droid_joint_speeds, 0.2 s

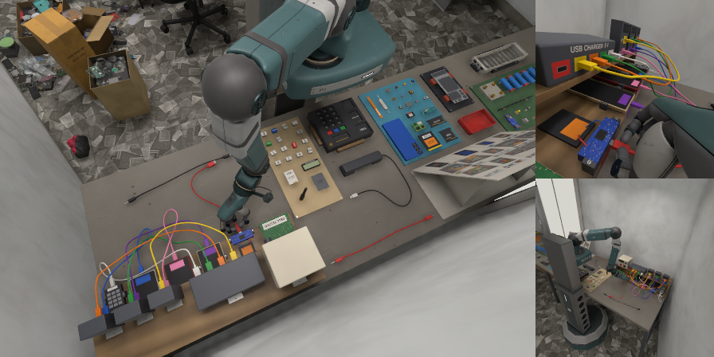R joints 57 72 123 -61 43, 330 -349 827, 49 0 -87, 0 -100 0, 2, tips 16 34 107, 19 55 110, 6 46 62. Torso joints 800. Base. Camera 520 -355 1690, -33 18 -93, 40 92 3

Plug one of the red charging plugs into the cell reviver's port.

[-0.01, 0.00, 0.00, 0.00, 0.01, 1.00, 0.000, 0.000, 0.000, 0.000, 0.000, 0.000, 0.000, 0.000, 0.000, 0.000, 0.000, 0.000, 0.00]
